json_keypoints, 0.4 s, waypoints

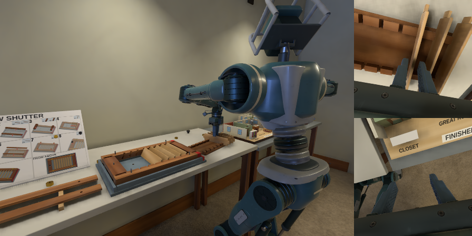R 329 -374 162, 0 0 -100, 10 -100 0, 63. L 448 -33 69, 0 0 -100, 30 -96 0, 20. Base. Camera -391 695 388, 87 -45 -19, -46 -89 0
{"right": {"points": [328.3, -373.0, 282.0, 324.5, -332.2, 161.8, 332.7, -414.9, 162.2]}, "left": {"points": [447.5, -32.1, 188.8, 453.4, -51.6, 68.9, 441.6, -13.6, 68.7]}, "base": [0.0, 0.0, 0.000]}

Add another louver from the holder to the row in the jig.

{"right": {"points": [328.2, -373.0, 282.0, 324.4, -332.1, 161.8, 332.7, -414.9, 162.2]}, "left": {"points": [447.4, -32.5, 171.0, 453.4, -52.2, 51.1, 441.5, -14.1, 50.9]}, "base": [0.1, 0.0, 0.000]}
